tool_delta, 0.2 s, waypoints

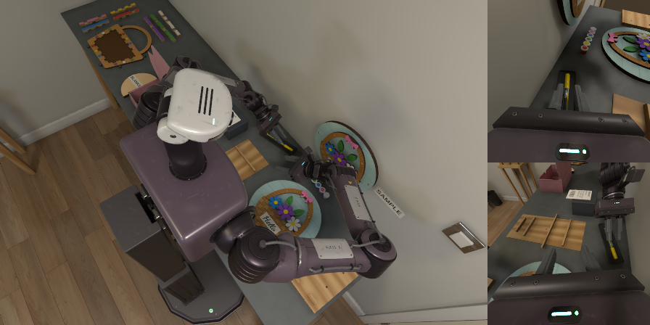R 199 1057 566, -64 60 49, 61 0 79, 50. L 218 1163 750, 63 59 -50, -62 0 -78, 21. Base. Camera 2063, 4 88 47, 100 -4 0

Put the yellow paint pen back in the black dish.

R500500500500499500500 L512516469500500500529 B499500500
